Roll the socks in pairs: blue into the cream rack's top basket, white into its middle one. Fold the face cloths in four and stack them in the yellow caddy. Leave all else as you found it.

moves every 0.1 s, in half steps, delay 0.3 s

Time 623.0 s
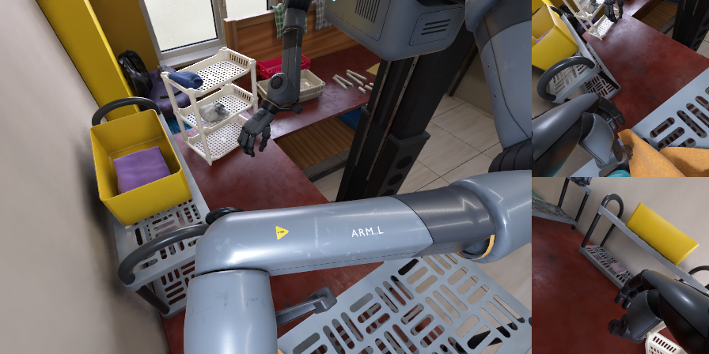C549 R489652413488598482427479435028t517524624i526569625m506569625r485569621e527570515 L497616265522589461544455423035t516479623i526427624m506428624r485428621e576553293

L500498500504500503500m500504500
L501498502505500502500t500496500i500503500
L499498503505500502500t500496500
L497498504504500503500t501496499i500501500r500504500
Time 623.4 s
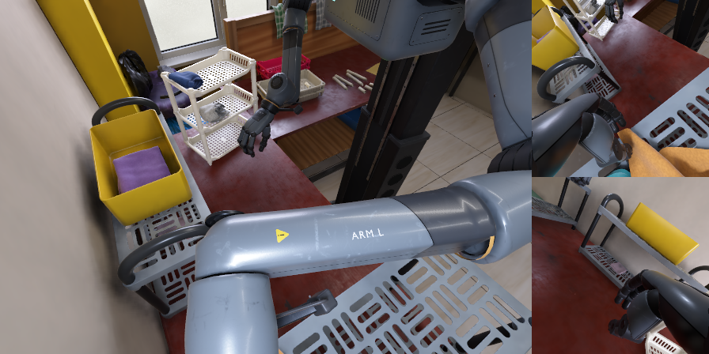C549 R489652413488598482427479435028t517524624i526569625m506569625r485569621e527570515 L497616265522590462545456422027t517476623i525433624m506433624r486433621e576553293

Lt500498500r500501500
Lt500496499i500501500r500503500
Lt501490498i500504499m500502499r500503500
Lt500499500i500499500m500499500r500499500
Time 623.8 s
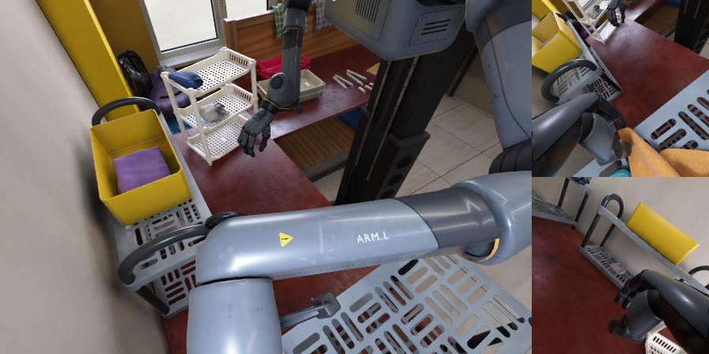C549 R489652413488598482427479435028t517524624i526569625m506569625r485569621e527570515 L497616265520591464545459421023t517474623i525434624m506435624r486436621e577553293

Lt501493499i500503500m500502500r500502500
Lt500503501i500497501m500498501r500497500
Lt501496499i500502500m500501500r500502500
L500500500505500502500t500498500i500503500m500503500r500505500
L503496496512500507500t500497500m500504500
